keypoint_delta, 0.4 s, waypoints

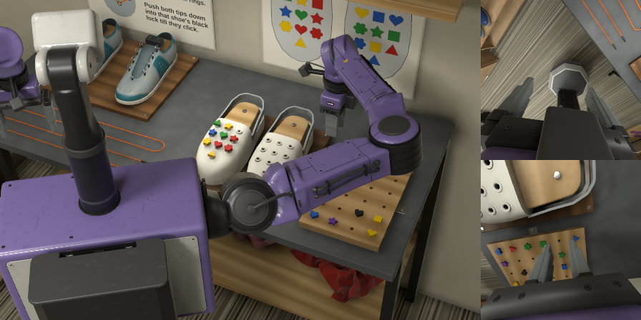R 177 1154 1284, -1 100 0, 43 0 90, 29. L -499 1016 1160, 0 100 0, 99 0 15, 94. Base. Camera 1263, -3 70 71, 100 4 0

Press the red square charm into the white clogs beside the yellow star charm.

R612559481503501500503501500 L500500500 B500500500
